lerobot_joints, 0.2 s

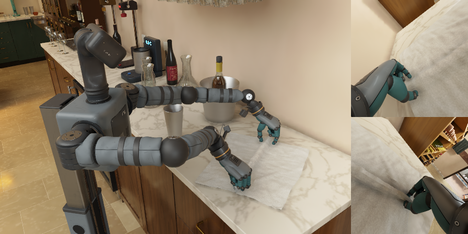R joints 92 -2 -110 79 -122 79 -71, 505 61 15, 2 2 -100, 94 -33 1, 3, tips 15 32 125, 16 56 126, 6 44 74, -10 40 66, -22 39 60. L joints 74 42 -67 32 93 -51 -39, 618 387 15, 4 7 -100, -95 32 -2, 27, tips 15 -13 124, 15 -66 126, 6 -43 74, -10 -40 66, -22 -39 60. Torso joints 778. Camera 510 -784 716, -23 86 -45, 97 23 -6
{"right_j1.pos": 92.0, "right_j2.pos": -1.7, "right_j3.pos": -109.6, "right_j4.pos": 79.0, "right_j5.pos": -122.4, "right_j6.pos": 79.0, "right_j7.pos": -70.5, "right_grip.pos": 3, "right_thumb_x.pos": 15.1, "right_thumb_y.pos": 31.9, "right_thumb_z.pos": 124.6, "right_index_x.pos": 16.1, "right_index_y.pos": 56.1, "right_index_z.pos": 125.9, "right_middle_x.pos": 6.2, "right_middle_y.pos": 43.8, "right_middle_z.pos": 74.3, "right_ring_x.pos": -10.0, "right_ring_y.pos": 40.0, "right_ring_z.pos": 65.8, "right_little_x.pos": -21.7, "right_little_y.pos": 39.2, "right_little_z.pos": 59.7, "left_j1.pos": 73.6, "left_j2.pos": 41.9, "left_j3.pos": -67.5, "left_j4.pos": 32.3, "left_j5.pos": 92.9, "left_j6.pos": -51.4, "left_j7.pos": -38.7, "left_grip.pos": 28, "left_thumb_x.pos": 15.1, "left_thumb_y.pos": -12.8, "left_thumb_z.pos": 124.2, "left_index_x.pos": 14.8, "left_index_y.pos": -66.4, "left_index_z.pos": 125.9, "left_middle_x.pos": 6.0, "left_middle_y.pos": -43.4, "left_middle_z.pos": 74.0, "left_ring_x.pos": -10.0, "left_ring_y.pos": -40.1, "left_ring_z.pos": 66.2, "left_little_x.pos": -21.5, "left_little_y.pos": -39.1, "left_little_z.pos": 59.7, "t1.pos": 777.9}

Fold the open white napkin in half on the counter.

{"right_j1.pos": 91.6, "right_j2.pos": -1.8, "right_j3.pos": -109.8, "right_j4.pos": 78.7, "right_j5.pos": -122.1, "right_j6.pos": 78.8, "right_j7.pos": -70.8, "right_grip.pos": 0, "right_thumb_x.pos": 15.1, "right_thumb_y.pos": 36.9, "right_thumb_z.pos": 124.6, "right_index_x.pos": 17.1, "right_index_y.pos": 50.1, "right_index_z.pos": 124.9, "right_middle_x.pos": 6.2, "right_middle_y.pos": 43.8, "right_middle_z.pos": 74.4, "right_ring_x.pos": -10.1, "right_ring_y.pos": 40.0, "right_ring_z.pos": 65.3, "right_little_x.pos": -21.2, "right_little_y.pos": 39.2, "right_little_z.pos": 59.0, "left_j1.pos": 73.4, "left_j2.pos": 41.4, "left_j3.pos": -67.7, "left_j4.pos": 31.3, "left_j5.pos": 92.8, "left_j6.pos": -51.8, "left_j7.pos": -39.1, "left_grip.pos": 24, "left_thumb_x.pos": 15.6, "left_thumb_y.pos": -13.5, "left_thumb_z.pos": 124.3, "left_index_x.pos": 15.8, "left_index_y.pos": -59.4, "left_index_z.pos": 124.8, "left_middle_x.pos": 5.8, "left_middle_y.pos": -43.6, "left_middle_z.pos": 74.3, "left_ring_x.pos": -10.0, "left_ring_y.pos": -40.2, "left_ring_z.pos": 65.4, "left_little_x.pos": -21.3, "left_little_y.pos": -39.2, "left_little_z.pos": 59.7, "t1.pos": 777.3}
